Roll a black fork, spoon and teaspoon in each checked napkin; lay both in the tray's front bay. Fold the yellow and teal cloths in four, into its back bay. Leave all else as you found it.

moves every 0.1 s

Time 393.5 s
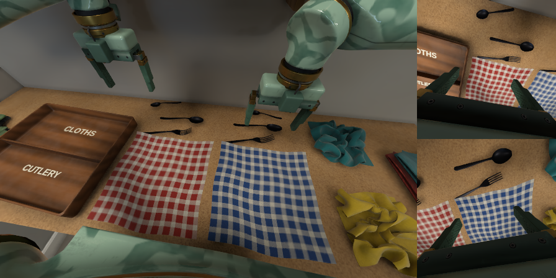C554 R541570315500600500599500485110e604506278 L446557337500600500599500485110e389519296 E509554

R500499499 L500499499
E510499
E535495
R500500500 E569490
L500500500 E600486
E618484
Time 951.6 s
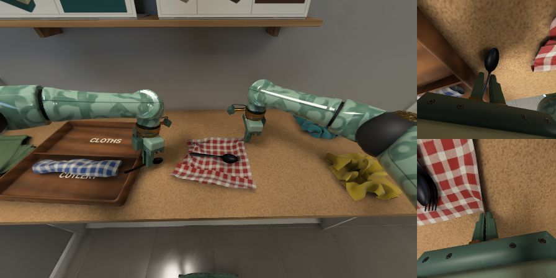C545 R541607354501600500500500600002e590545300 L446604321477594474574500433012e402530295 E500546

hold
hold
L500499500500500500497
L500499500500500500497
hold
hold
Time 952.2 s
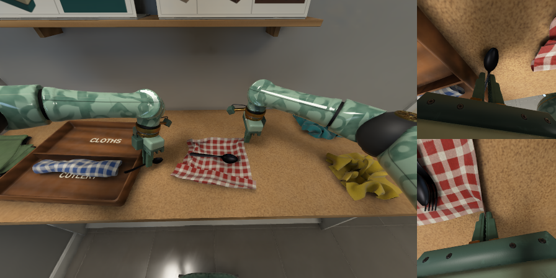C545 R541607354501600500500500600002e589545300 L446604321477594474574500433008e402530295 E500546

L500500499501500500497
hold
hold
hold
L500500499500500500497
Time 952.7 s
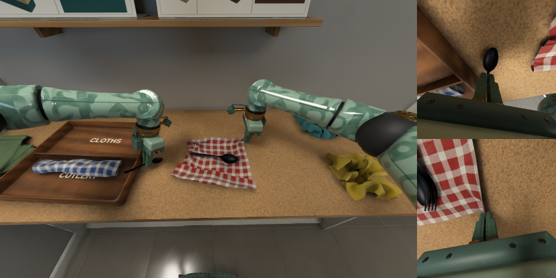C545 R541607354501600500500500600002e589545300 L446604321477594475574500433005e402530294 E500546

hold
hold
L500499499499500500505
hold
L500500500
hold
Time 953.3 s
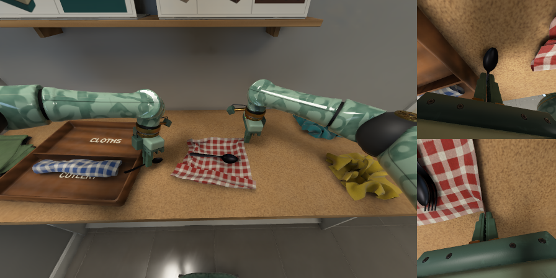C545 R541607354501600500500500600002e589545300 L446604321477594474574500433004e402530295 E500546

hold
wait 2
L502491501502499499500
L505483503502500498500
L509481504502503497500
L513485504502507497500
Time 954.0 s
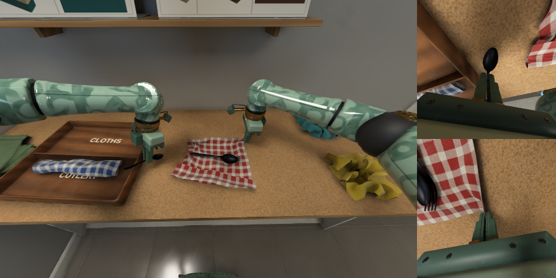C545 R541607354501600500500500600002e590545300 L448599322479595476573499432004e402527294 E500546

L518488504503510497500
L524489504504512497500
L530490505504512496500
L532492505503513496500
L532496505503514496500
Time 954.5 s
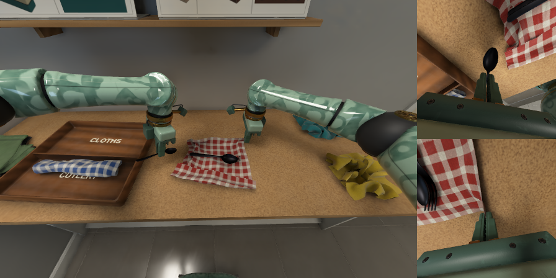C545 R541607354501600500500500600002e589545300 L461593325481597486558500418004e409525297 E500546

L531498504503514495500
L531499503503515495500
L530501503502515495500
L529503503502515495500
L529503503502516494500
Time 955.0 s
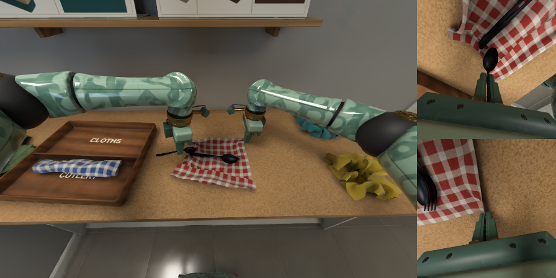C545 R541607354501600500500500600002e589545300 L477594327487599495534500406004e418529301 E500546

L529503502502516495500
L527504502502515495500
L526505502501514495500
L524506502501513495500
L522508501501511496500
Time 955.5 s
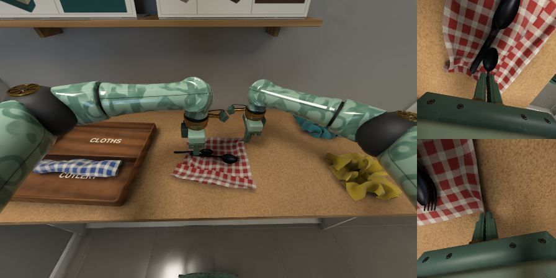C545 R541607354501600500500500600002e589545300 L489596328494600499510500400004e426535304 E500546

L520511500501510496500
L518513501500509496500
L516514501500508497500
L510509500
L504503499
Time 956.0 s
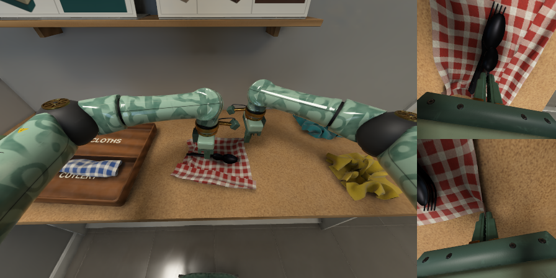C545 R541607354501600500500500600002e589545300 L499602329500600500493500400004e431542304 E500546

hold
hold
hold
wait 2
L500503500
L500507500500501500500
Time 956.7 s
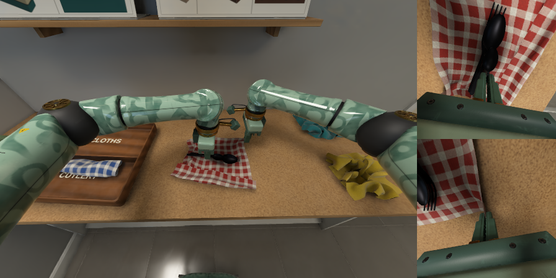C545 R541607354501600500500500600002e589545300 L500603329500600500493500400004e432543304 E500546

L501509499
L501509499
L501509499
L501508499
L500507499
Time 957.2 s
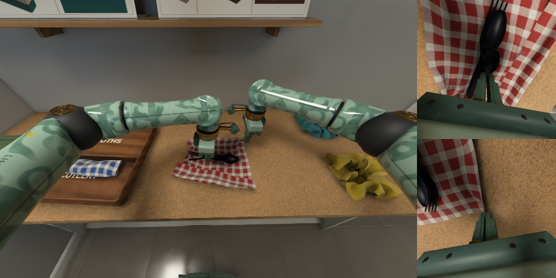C545 R541607354501600500500500600002e590545300 L500607329501600501492501400005e432545304 E500546

hold
hold
L500500500
hold
hold
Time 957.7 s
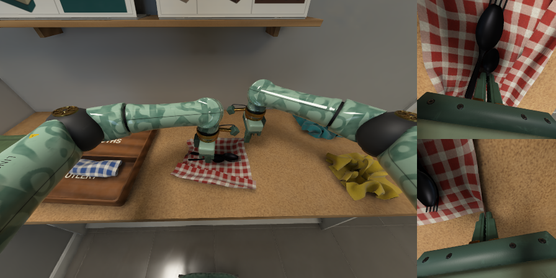C545 R541607354501600500500500600002e589545300 L500608329500600500492500400005e432546304 E500546

hold
hold
L500499499500500500490
hold
L500500499500500500510
L500500500500500500505
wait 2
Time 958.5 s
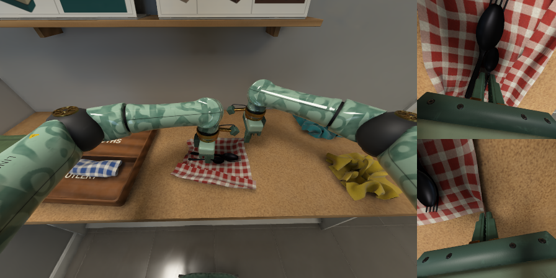C545 R541607354501600500500500600002e589545300 L500608329500600500492500400009e432546304 E500546

L500499499500500500504
hold
hold
hold
hold
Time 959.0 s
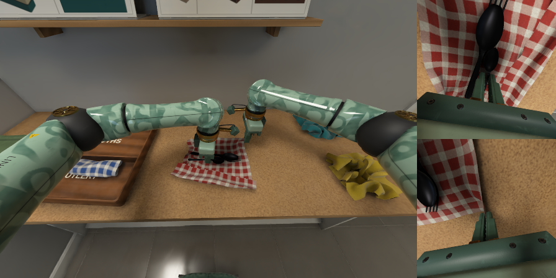C545 R541607354501600500500500600002e589545300 L500608329500600500492500400013e432546304 E500546

hold
hold
hold
L500492499
L500484499500500500503
L500481499
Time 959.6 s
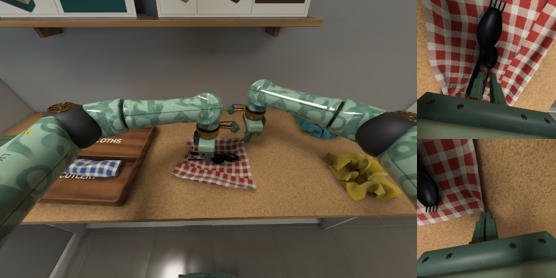C545 R541607354501600500500500600002e589545300 L500605329500600500492500400014e432544304 E500546

L499484499500498499505
L497487501500493499500
L495489504500487500504
L492490506500484500500
L489490508500483500504
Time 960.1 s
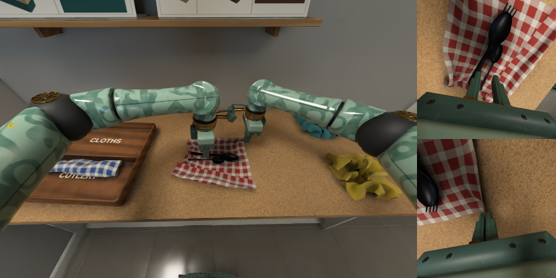C545 R541607354500600500500500600002e589545300 L497598331501600500511500401027e430539304 E500546

L486491511500483500500
L484491513500483500504
L483493513500482500500
L484494513500481500503
L486496513500481500500
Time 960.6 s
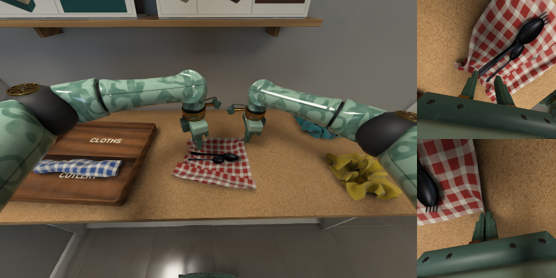C545 R541607354501600500500500600002e590545300 L489595338501600500543500410034e425534303 E500546

L487498512500482500500
L489499511500482500500
L490499509500481500500
L491499509500481500500
L491499509500481500503
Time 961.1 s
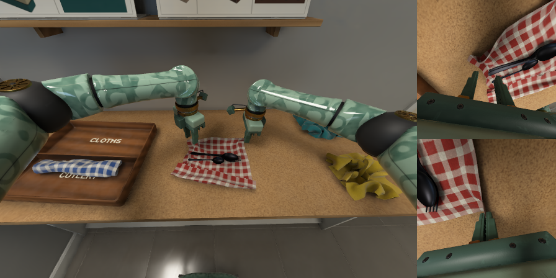C545 R541607354501600500500500600002e589545300 L484595343501600500571499429034e423532303 E500546

L491500509501482500500
L492500508501482500500
L493500507500483500500
L494500507500484500500
L494501507500484500500
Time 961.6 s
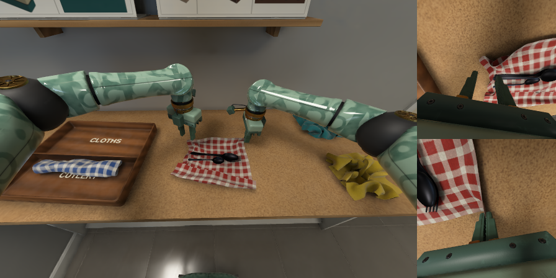C545 R541607354501600500500500600002e589545300 L480595347500600500588500452037e423531303 E500546

L495501507500484500500
L496502505500485500503
L496502505500486500500
L496502505500487500500
L497501504500489500500
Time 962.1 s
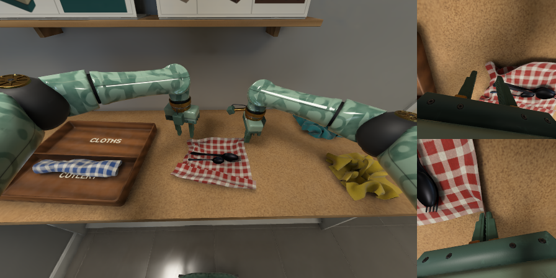C545 R541607354501600500500500600002e590545300 L477596351500600500598500479040e424531303 E500546

L498501502500493500500
hold
hold
hold
L501502501501496500497
L501506502501491500494
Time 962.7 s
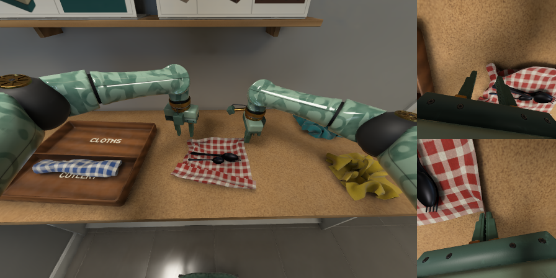C545 R541607354501600500500500600002e589545300 L477597351500600500599500484040e424531303 E500546

L501509502500488500500
L501510503500486500500
L502511502500486500500
L501512501500486500496
L501512500500489500500
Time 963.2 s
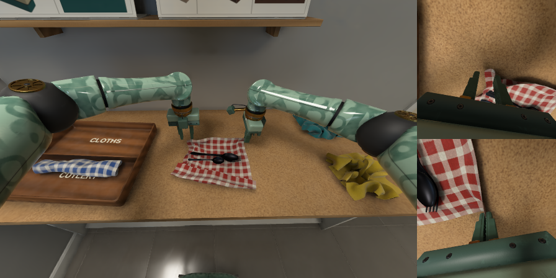C545 R541607354501600500500500600002e589545300 L478603353500600500600500510030e426533304 E500546

L501512500501493500500
L501512499501496500500
L500511499500497500500
L500506500500498500500
hold
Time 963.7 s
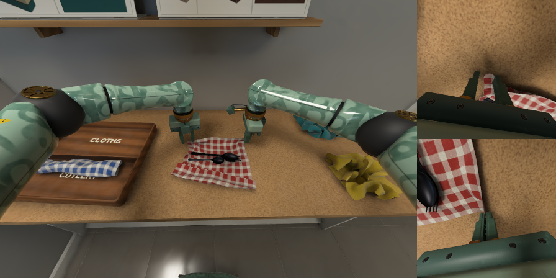C545 R541607354501600500500500600002e590545300 L478608353500600500598500518030e427536304 E500546

hold
L500499499
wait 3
L500501499
hold
L500502499
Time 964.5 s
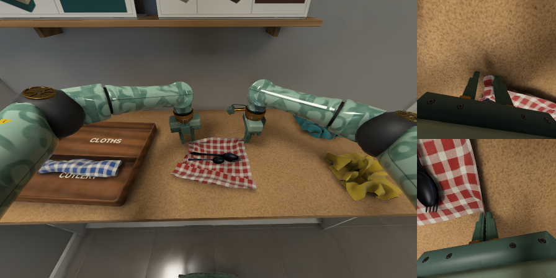C545 R541607354501600500500500600002e589545300 L478609353500600501598500518030e427536304 E500546

L500502500500500500495
L501502500
L501502500500500500494
L501501499
L501500499
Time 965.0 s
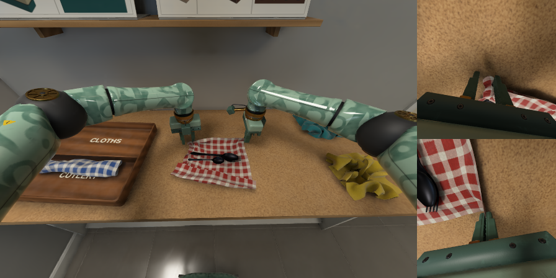C545 R541607354501600500500500600002e589545300 L479610353500600501598500518024e428537304 E500546

L501500500
L501500500500500500494
hold
L501501500500500500494
hold
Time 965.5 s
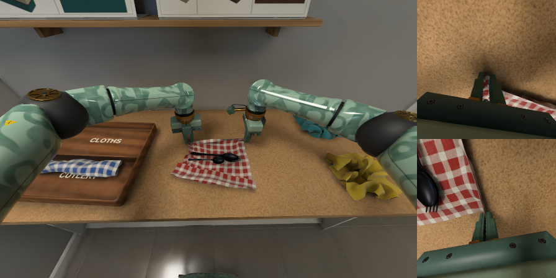C545 R541607354501600500500500600002e589545300 L479610353500600500598499519012e428537304 E500546

L501501500500500501496
hold
L501502500500500500497
hold
L501501500500500500497
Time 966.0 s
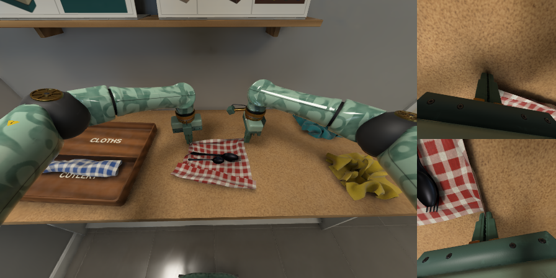C545 R541607354501600500500500600002e590545300 L480610353500600500598500518001e429537304 E500546

hold
L501502499
L501502499501500500504
hold
L501501499
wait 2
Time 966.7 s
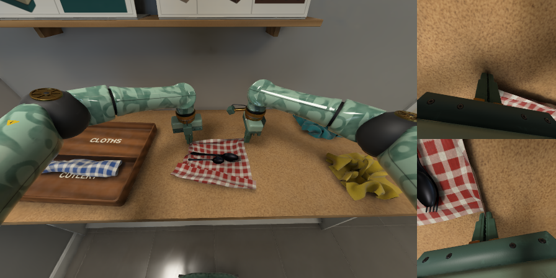C545 R541607354501600500500500600002e589545300 L480610353500600501598500518001e429537304 E500546

L500496500500501500500
L499493500499502500500
L497492500499502499500
L496492500499502499500
L495494501500503500500
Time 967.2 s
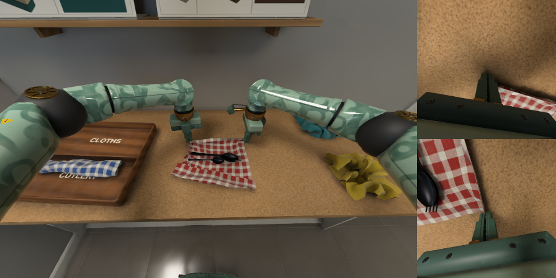C545 R541607354501600500500500600002e590545300 L479607353501600500599499516001e428536304 E500546

L494496501500503500500
L493497502500504500500
L492498502500504500500
L491499503500504500500
L490499503500504500500
